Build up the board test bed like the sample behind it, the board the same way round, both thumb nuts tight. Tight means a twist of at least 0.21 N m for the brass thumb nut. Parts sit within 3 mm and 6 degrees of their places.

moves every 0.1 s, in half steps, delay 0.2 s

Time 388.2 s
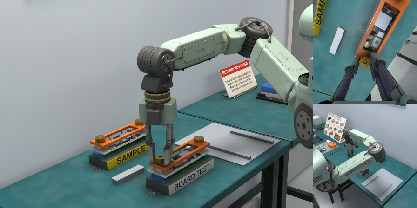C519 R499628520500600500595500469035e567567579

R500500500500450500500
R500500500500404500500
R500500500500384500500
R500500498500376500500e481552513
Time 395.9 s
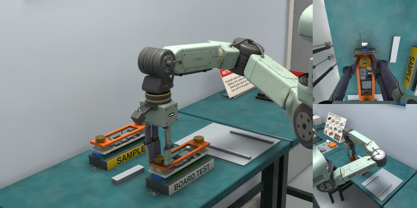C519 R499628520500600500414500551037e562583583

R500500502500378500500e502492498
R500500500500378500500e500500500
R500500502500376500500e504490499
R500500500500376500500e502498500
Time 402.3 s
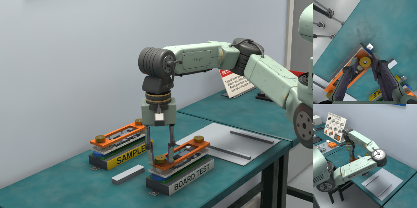C519 R499629520500600500403500476037e562583583

R500500502500378500500e500496498
R498500500500376498500e498500500
R500500502500378500500e503486496
R500500500500380500500
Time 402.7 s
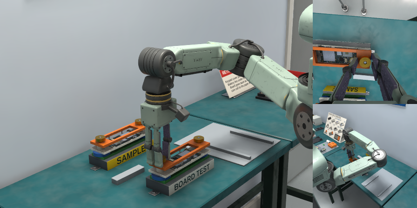C519 R499629520500600500459500409037e562582583

R500500500500388500480e493520503
R498500500500426500500
R500500500500474500500
R500500500
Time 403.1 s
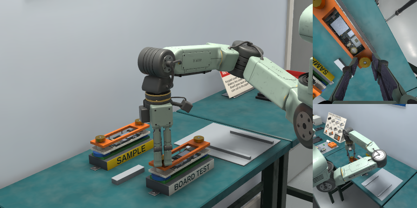C519 R499629520500600500532500405033e561585583

hold
hold
hold
hold
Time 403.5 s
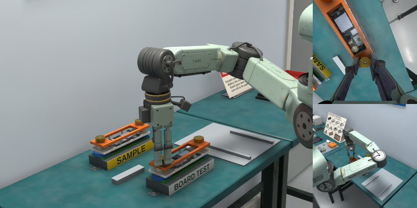C519 R499629520500600500534500406027e561585583

hold
hold
R500500500500550500500
R502500500500600500500
R502500500500618500500
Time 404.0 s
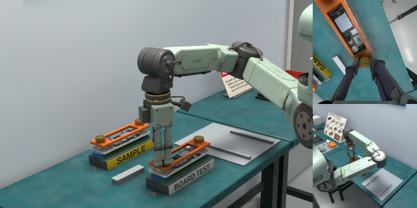C519 R499629520500600500520500402027e562583583

R502500500500620500500
R502500500500620500500
R502500500500622500500
R500500500500622500500e505480495
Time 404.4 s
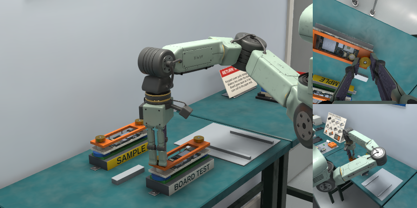C519 R499629520500600500446500416027e565575582

R500500500500624500500e502492498
R500500500500624500500e498502500
R500500500500622500500e500496498
R500500500500622500500e500500500
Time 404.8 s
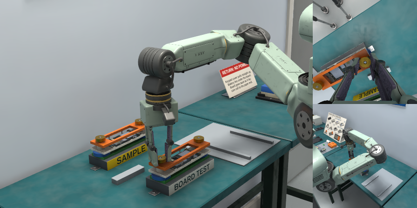C519 R499629520500600500401500489027e566572581

R500500500500622500500e496508501
R500500500500622500500e496502499
R500500500500620500500e500498500
R500500500500624500500e500494498
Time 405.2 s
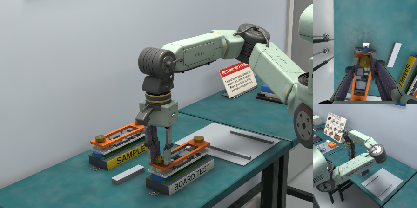C519 R499629520500600500429500570027e565572581

R500500500500622500500e500500500
R500500500500622500500e500496498
R500500500500622500500e498508502
R500500500500620500500e500498500
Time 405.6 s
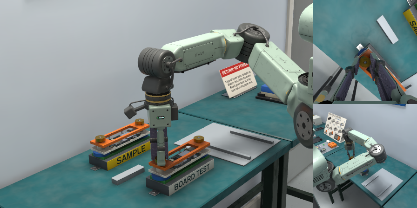C519 R499629520500600501512499599027e565571581

R500500502498624500500e500504502
R500500502500624500500e502494498
R500500502500620500500e498504500
R500500502500622500500e504494499
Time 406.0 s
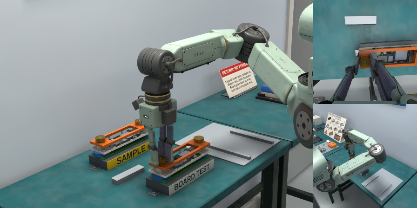C519 R499629520500600500585500553027e565571581

R500500502500612500510
R500500500500574500500
R500500500500528500500
hold
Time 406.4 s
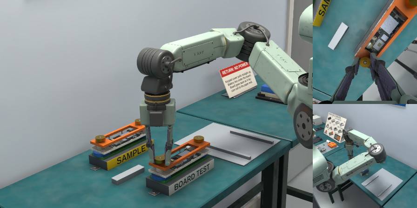C519 R499629520501600500596500473029e566568580

R500500500500492500500
R500500500500450500500
R500500500500404500500e487544514
R500500498500384500500
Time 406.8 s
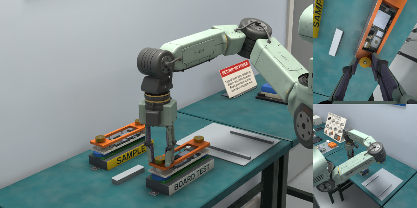C519 R499629520500600500597500474037e566569580

R500500498500378500500
R500500500500378500500
R500500500500376500500e484546507
R500500498500378500500e493524505
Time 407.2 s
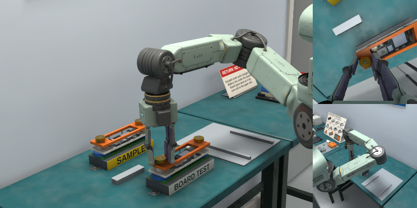C519 R499629520500600500583500555037e563579582

R500502498500376500500e498508502
R502500500500378500500e502498500
R502500500500380500500e502498500
R502500500500376500500e500508502
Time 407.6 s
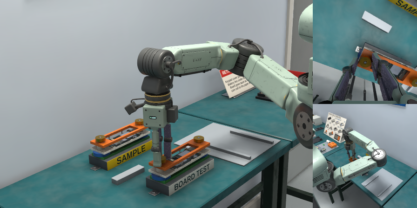C519 R499629520500600500509500600037e562582583

R500500500500378500500e502498500
R500500500500376500500
R500500502500378500500e502492498
R500500500500378500500
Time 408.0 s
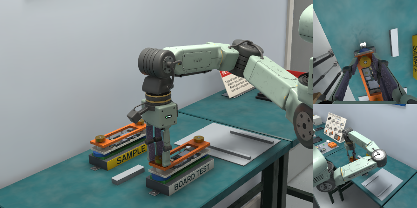C519 R499629520500600500428500569037e562583583

R500500500500378500500e504488499
R500500500500376500500
R500500502500376500500e502498500
R500500500500378500500e502498500
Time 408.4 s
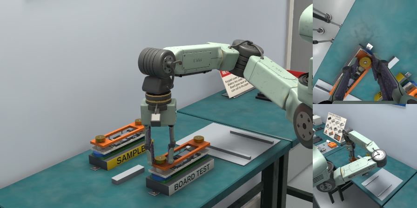C519 R499629520500600500403500476037e562582583

R500500502500378500500e500500500
R500500500500380500500e500500500
R500500500500378500500e496506499
R500500500500376500500e500494498
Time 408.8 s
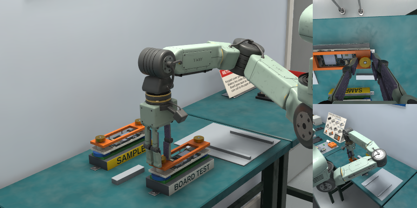C519 R499629520500600500448500415037e562583583

R498500500500388500480
R500500500500426500500e498504500
hold
hold
